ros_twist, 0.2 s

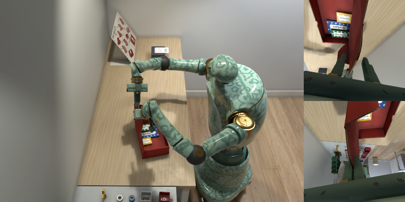R 612 -30 279, 11 67 -73, -98 -6 -21, 2. L 605 73 281, 21 -52 -83, 98 5 21, 40. Base. Camera 682 1051 1389, -10 -70 -71, -99 16 -2

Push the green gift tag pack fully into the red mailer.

right_twist: {linear: {x: 0.000, y: 0.000, z: 0.000}, angular: {x: 0.00, y: 0.00, z: 0.00}}
right_gripper: {position: 0.000}
left_twist: {linear: {x: -0.035, y: 0.082, z: 0.124}, angular: {x: -0.02, y: 0.01, z: 0.02}}
left_gripper: {position: 0.040}
cmd_vel: {linear: {x: 0.000, y: 0.000}, angular: {z: 0.00}}
